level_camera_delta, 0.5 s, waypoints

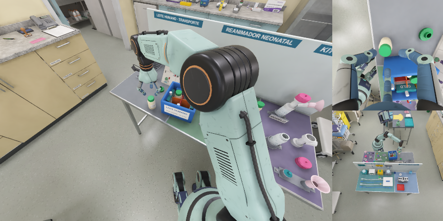R -89 454 456, 0 100 0, 88 0 47, 57, tips 0 -36 147, 32 18 147, -32 19 147. Base. Head -3 55. Camera 593, 0 82 58, 100 0 0

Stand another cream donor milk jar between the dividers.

R496552494500500500500t500500500i500500500m500500500 B500500500
